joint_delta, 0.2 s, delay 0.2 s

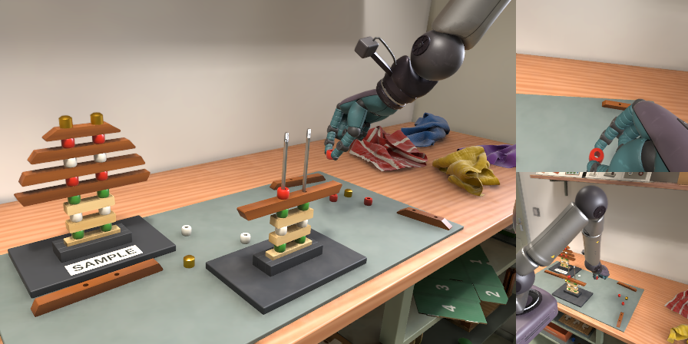R joints 50 46 34 122 -4 -19 4, 521 -67 172, 17 38 -91, 92 -40 0, 5, tips 15 32 124, 16 59 125, 7 44 63, -10 42 56, -22 41 51. Torso joints 851. Base. Camera 29 537 394, 71 -62 -33, -64 -77 4

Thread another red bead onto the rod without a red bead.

R496322593580550582555495t501510497i501491497m500500500r500500499l500500500 B500500500
